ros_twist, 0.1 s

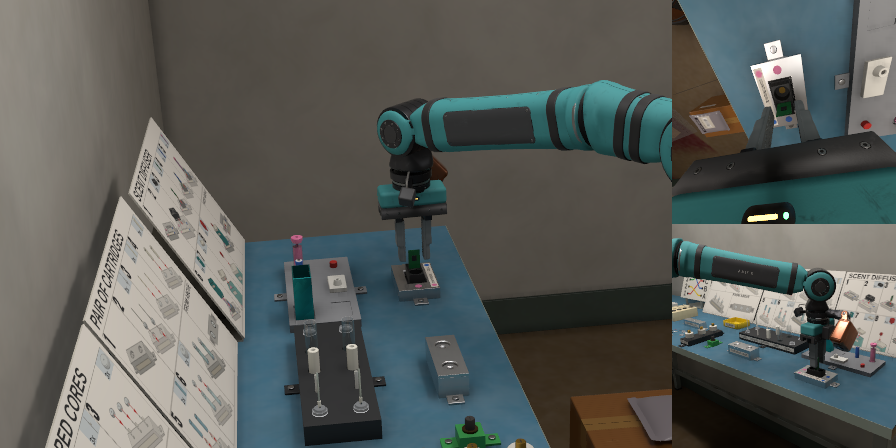R 691 -499 63, 0 0 -100, 97 23 0, 30. Camera 541 1270 818, 15 -92 -37, -99 -13 -6

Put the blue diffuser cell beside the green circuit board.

twist: {linear: {x: 0.009, y: 0.002, z: 0.091}, angular: {x: 0.00, y: 0.00, z: 0.00}}
gripper: {position: 0.030}
